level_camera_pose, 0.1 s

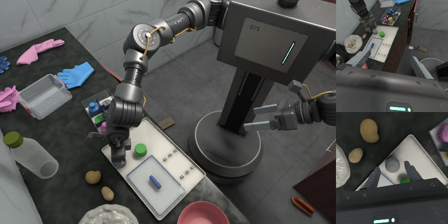R -193 780 348, -18 98 -3, -18 0 98, 66. L 266 565 380, -77 59 24, 53 38 76, 110. Camera 848, 0 81 58, 100 0 0
R452695337482598497482500598066 L566641345423559524553538576110

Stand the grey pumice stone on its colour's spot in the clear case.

R452698337483599497483500599066
